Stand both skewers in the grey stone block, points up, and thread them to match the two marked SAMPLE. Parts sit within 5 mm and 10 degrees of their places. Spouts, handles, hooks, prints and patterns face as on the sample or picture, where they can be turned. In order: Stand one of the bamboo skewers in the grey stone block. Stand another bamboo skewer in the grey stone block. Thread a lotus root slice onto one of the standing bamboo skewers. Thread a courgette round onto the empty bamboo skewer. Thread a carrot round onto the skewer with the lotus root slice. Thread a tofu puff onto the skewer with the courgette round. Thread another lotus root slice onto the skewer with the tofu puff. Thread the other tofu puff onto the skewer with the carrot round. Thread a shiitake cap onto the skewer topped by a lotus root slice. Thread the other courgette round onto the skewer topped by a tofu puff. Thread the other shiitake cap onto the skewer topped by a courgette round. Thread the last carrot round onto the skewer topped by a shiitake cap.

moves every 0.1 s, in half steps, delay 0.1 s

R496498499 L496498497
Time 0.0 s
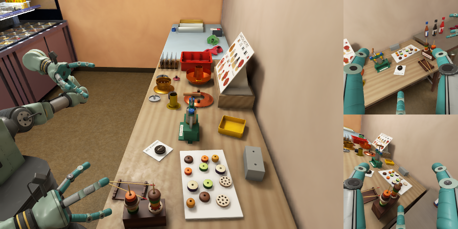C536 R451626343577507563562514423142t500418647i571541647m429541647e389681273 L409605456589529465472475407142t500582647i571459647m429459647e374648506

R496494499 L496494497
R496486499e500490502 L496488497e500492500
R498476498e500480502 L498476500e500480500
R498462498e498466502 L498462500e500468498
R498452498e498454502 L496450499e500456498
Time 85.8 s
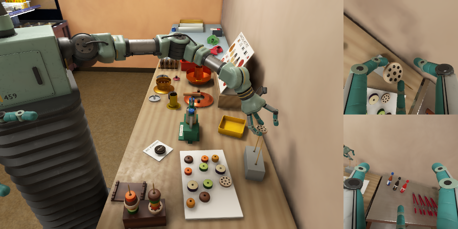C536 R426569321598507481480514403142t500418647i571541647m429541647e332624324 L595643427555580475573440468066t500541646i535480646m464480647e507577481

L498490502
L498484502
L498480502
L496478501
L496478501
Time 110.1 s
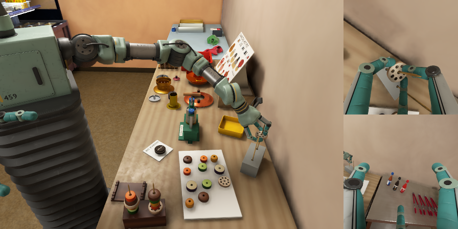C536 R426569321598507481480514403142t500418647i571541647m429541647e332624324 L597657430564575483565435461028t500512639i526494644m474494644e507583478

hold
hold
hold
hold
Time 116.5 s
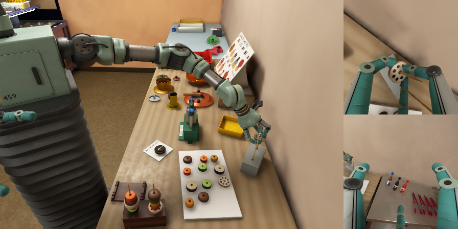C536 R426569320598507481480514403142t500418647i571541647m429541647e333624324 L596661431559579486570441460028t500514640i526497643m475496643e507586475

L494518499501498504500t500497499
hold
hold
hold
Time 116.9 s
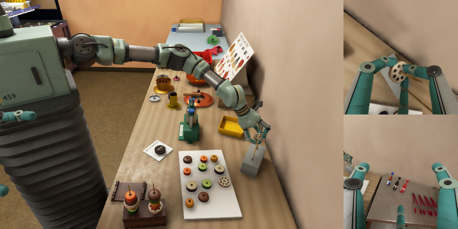C536 R426569320598507481480514403142t500418647i571541647m429541647e333624324 L596661431558580487571442460028t500514640i526498643m475497642e507586474

L496520501m520499494
L494522501502502500500t500496498
L492526500
L492528500502502500500t500498499i477500492m520500493
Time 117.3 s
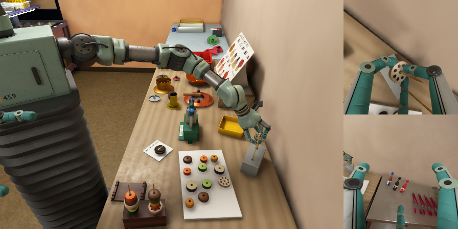C536 R426569320598507481480514403142t500418647i571541647m429541647e333624324 L596661431558580487571442460028t500514640i526498643m475497642e507587474

L492530500500502500500
L492532500t500497499
L491534502500502500500
L491536502m519498495
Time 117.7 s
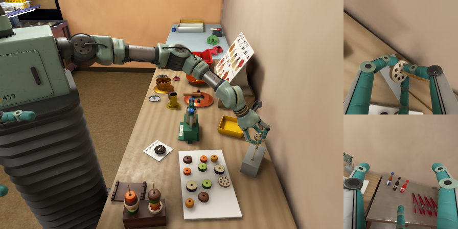C536 R425569320598507481480514403142t500418647i571541647m429541647e333624324 L595662431560579486570440460029t500516640i527500642m476499641e507587475

L491538502502500500500
hold
hold
L494536501
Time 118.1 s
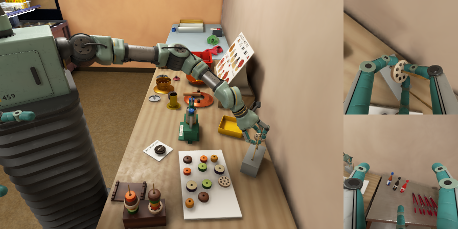C536 R425569320598507481480514403142t500418647i571541647m429541647e333624324 L595662431561578486569439461030t500517641i527501642m476501641e507587475

hold
hold
hold
hold
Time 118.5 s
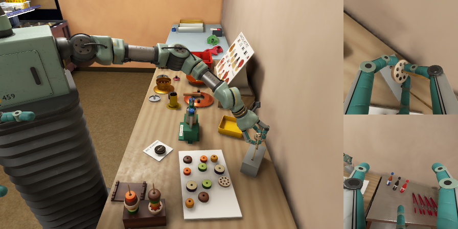C536 R425569320598507481480514403142t500418647i571541647m429541647e333624324 L595663431562578486568439461030t500517641i528502642m476502641e507587475

hold
L495532503504502503500
L495532505
L497530507506502501500
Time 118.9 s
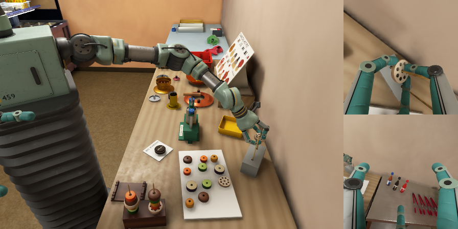C536 R425569320598507481480514403142t500418647i571541647m429541647e333624324 L595663431562578486568439461030t500517641i528501642m476502641e507587475

L497528507
L496528509506502501500
L498526510506502501500
hold
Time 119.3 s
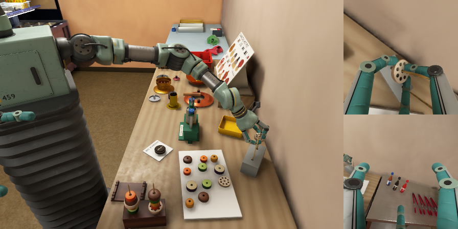C536 R425569320598507481480514403142t500418647i571541647m429541647e333624324 L595663432562577487567438459030t500517641i527501642m475502641e507587476

hold
hold
hold
L495530505504500503500
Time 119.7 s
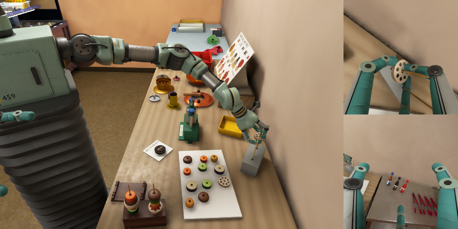C536 R425569320598507481480514403142t500418647i571541647m429541647e333624324 L595663432563577487567438459030t500517641i527501642m475503641e507587476

L495532505
L495536505
L495540505
L495542505
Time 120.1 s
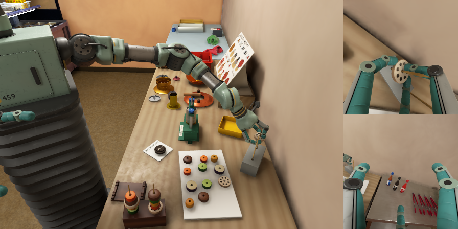C536 R425569320598507481480514403142t500418647i571541647m429541647e333624324 L595663432563576487567438459031t500517641i527501642m475503640e507587476

L495544507
L495548507
L495550507
L495552505503502505500
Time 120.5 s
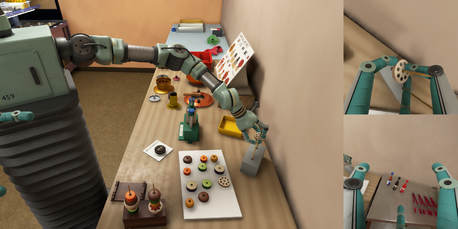C536 R425569320598507481480514403142t500418647i571541647m429541647e333624324 L596663433564576487566437459031t500518641i527501642m475504640e507587476

L495554505
L495554505
L495548505
L493542507503500505500
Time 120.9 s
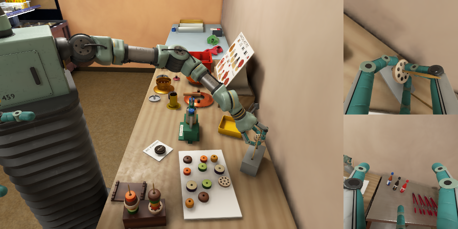C536 R425569320598507481480514403142t500418647i571541647m429541647e333624324 L596666433564576486566437459031t500518641i527501642m475504640e507589475

L493538505
hold
hold
hold
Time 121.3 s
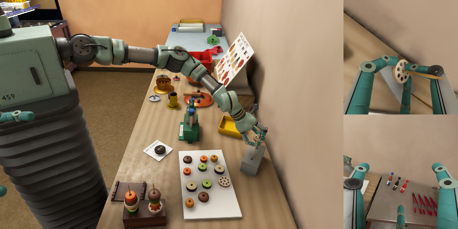C536 R425569320598507481480514403142t500418647i571541647m429541647e333624324 L595666433564576487566437460031t500518641i527501642m475504640e507589475

hold
L495538505
L495542505
L493546505
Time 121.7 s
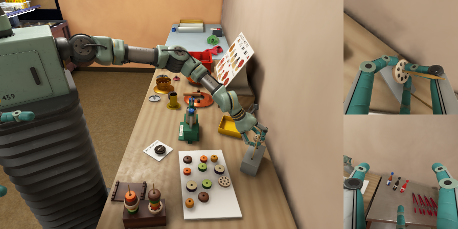C536 R425569320598507481480514403142t500418647i571541647m429541647e333624324 L595667433564576487566437460031t500518641i527501642m475504640e507589475

L493550505503502507500
L491556504
L491562504
L493562505503502507500
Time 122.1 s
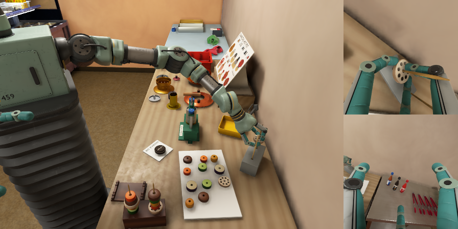C536 R425569320598507481480514403142t500418647i571541647m429541647e333624324 L595668433564576486567437460032t500519642i527502642m475505640e507590475

L493558505
L491556504
L489554504501500504500
L489556504
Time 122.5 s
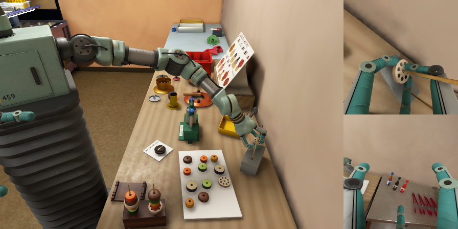C536 R425569320598507481480514403142t500418647i571541647m429541647e333624324 L595672433563576486567437460032t500519642i527502642m475505640e506592474

L489556504
L491554504
L491552504503502507500
L491550504
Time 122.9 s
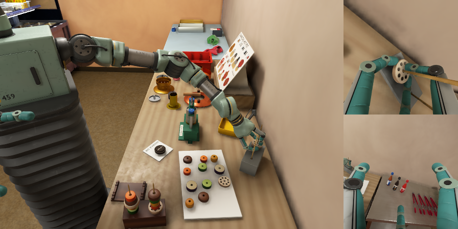C536 R425569320598507481480514403142t500418647i571541647m429541647e333624324 L595675434563576485567437461032t500519642i527502642m475505640e506594473

L491550502501502506500
L489548502
L489546502
L489544502
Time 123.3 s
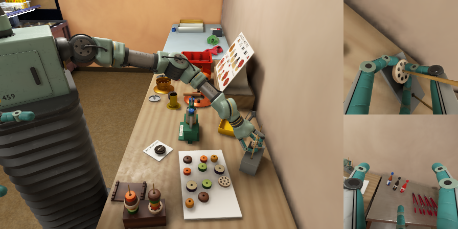C536 R425569320598507481480514403142t500418647i571541647m429541647e333624324 L595677434563576484567437461032t500519642i527502642m475505640e506595472

L489544502
hold
hold
hold
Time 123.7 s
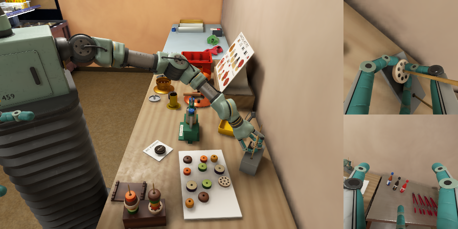C536 R425569320598507481480514403142t500418647i571541647m429541647e333624324 L595678434563576484567437462032t500519642i527502642m475505640e506596471

hold
hold
L496526501
L498514500
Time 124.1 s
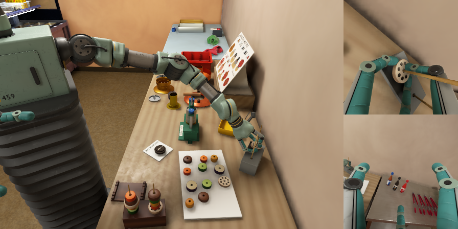C536 R425569320598507481480514403142t500418647i571541647m429541647e333624324 L595678434562576484567437462032t500519642i527502642m476506640e506596471

L502500500
L506490499t500495498i483502494m514497497
L506484499t500499500i494501498m505499499
L504482499t500503500i501503499m500502499
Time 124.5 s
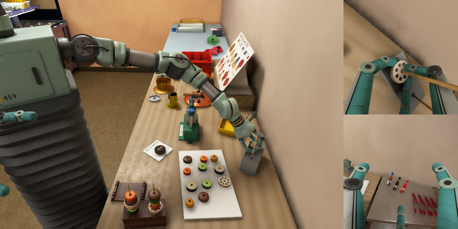C536 R426569320598507481480514403142t500418647i571541647m429541647e333624324 L595677434561578485569439461030t500516641i526498643m475504641e506595472

L502480498t500505501i502502499m499501499
L500480500t500506501i503501499m499500499
L500484500t500506501i503499500m498499500
L500486498t500516503i510490502m490487503
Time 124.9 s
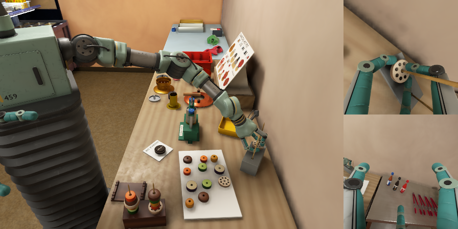C536 R426569321598507481480514403142t500418647i571541647m429541647e333624324 L596675433561578485569439460038t500521642i531499643m472504641e506594472

L500488498t500516503i510482503m489479505
L501490496t500514503i506485503m490481505
L500488498t500508502i500489502m497487503
L500490498i497495501m498494502
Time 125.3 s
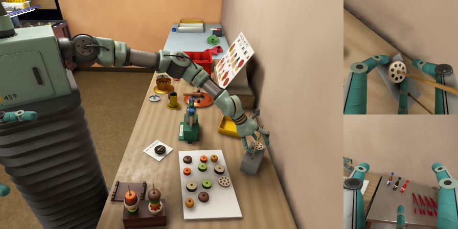C536 R426569321598507481480514403142t500418647i571541647m429541647e333624324 L597674433561578485568439460063t500538646i539484646m463488645e506593472

L500490498t500503501i498497500m498493502
L500490498i499498500m499492501
Lm499492501
Lm500491501
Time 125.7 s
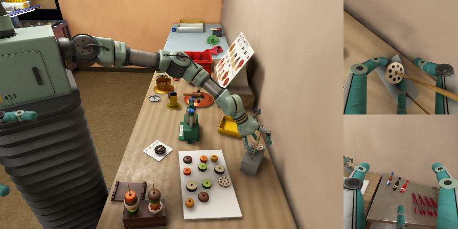C536 R426569321598507481480514403142t500418647i571541647m429541647e333624324 L598672432561578485568439460067t500541647i536480647m463482646e507593471

hold
Lm499492501
hold
hold
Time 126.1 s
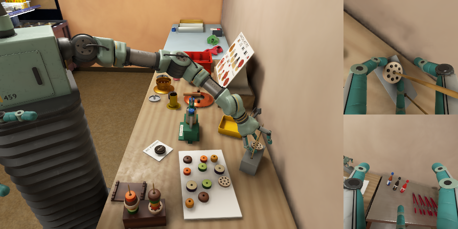C536 R426569321598507481480514403142t500418647i571541647m429541647e333624324 L598672432561578485569439461067t500542647i536479647m465479647e507593471

hold
hold
Lm497495501
L496498501
L496492501
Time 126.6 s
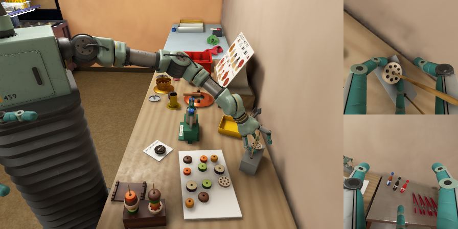C536 R426569321598507481480514403142t500418647i571541647m429541647e333624324 L598672432561578485569439461067t500542647i536479647m465478647e507593471

L496486501
L496480501m497496500
L496476501m497498500
L496472501m499502500
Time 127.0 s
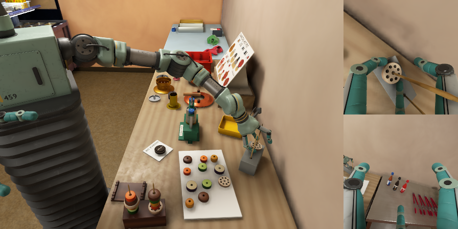C536 R426569321598507481480514403142t500418647i571541647m429541647e333624324 L598671432561578485569439460069t500542647i536479647m463475647e507592472

L496476501t500492500i493504500m506507500
Lt500488500i489506500m509508499
L495492503t500487500m510508499
Lt500487500i489506500m511507500
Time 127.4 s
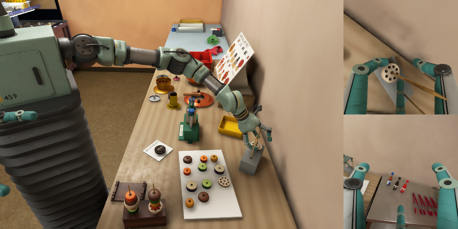C536 R426569321598507481480514403142t500418647i571541647m429541647e332624324 L598668432561578485568439460058t500535647i532482647m466480647e507590473

L493498503t500487500i489506500m510506500
L493498503t500488500i489506500m510506500
L491500502t500494500i493504500m511507500
Lt500496500i495503500m505503500
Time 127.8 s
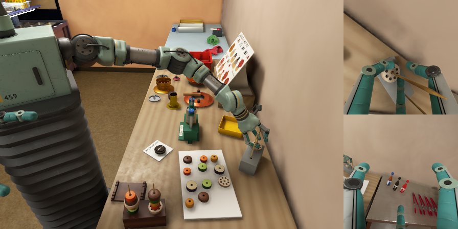C536 R426569321598507481480514403142t500418647i571541647m429541647e332624324 L598668433561578485569439460029t500520647i519489647m478487647e507590474

L493500503i497502500m505503500
L493498503t500497499i497502499m503502499
L493500503t500493497i491505496m509505496
Lt500500499i499500500m502501500
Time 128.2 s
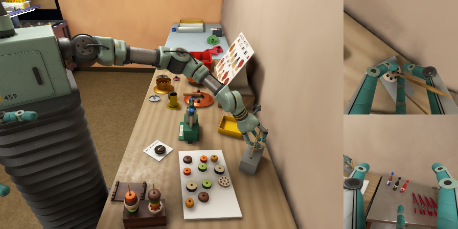C536 R426569321598507481480514403142t500418647i571541647m429541647e332624324 L597668433561578485568439460017t500516647i514492647m484491647e507590474

L493500503t500502501
hold
L491498502
L491498502
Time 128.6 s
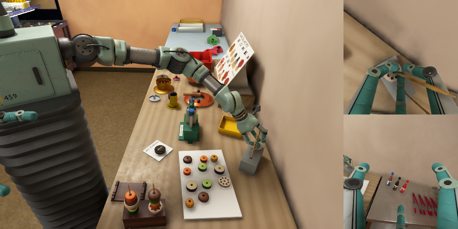C536 R426569321598507481480514403142t500418647i571541647m429541647e332624324 L597669433561578485568439460014t500515647i512493646m487493647e507590474

hold
L493500503
hold
hold
